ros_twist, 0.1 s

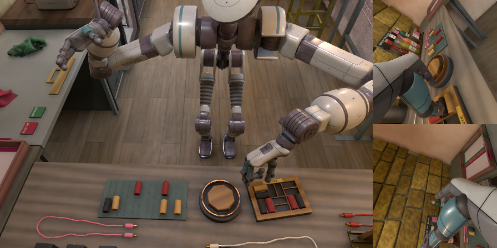R 526 -485 455, 92 37 15, 40 -86 -32, 119, tips 21 -14 152, 30 130 154, 6 130 155. L 752 124 87, 36 5 -93, -30 95 -7, 35, tips 21 -20 153, 21 -97 155, 9 -54 92. Base. Camera 1211 -49 981, -61 -9 -78, -10 99 -4

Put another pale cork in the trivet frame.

right_twist: {linear: {x: 0.000, y: 0.000, z: 0.000}, angular: {x: 0.00, y: 0.00, z: 0.00}}
right_gripper: {position: 0.119}
right_thumb: {thumb_x: 0.000, thumb_y: 0.000, thumb_z: 0.000}
right_index: {index_x: 0.000, index_y: 0.000, index_z: 0.000}
right_middle: {middle_x: 0.000, middle_y: 0.000, middle_z: 0.000}
left_twist: {linear: {x: 0.042, y: -0.227, z: 0.054}, angular: {x: -0.31, y: 0.17, z: 0.56}}
left_gripper: {position: 0.036}
left_thumb: {thumb_x: 0.000, thumb_y: 0.000, thumb_z: 0.000}
left_index: {index_x: 0.000, index_y: 0.000, index_z: 0.000}
left_middle: {middle_x: 0.000, middle_y: 0.000, middle_z: 0.000}
cmd_vel: {linear: {x: 0.000, y: 0.000}, angular: {z: 0.00}}
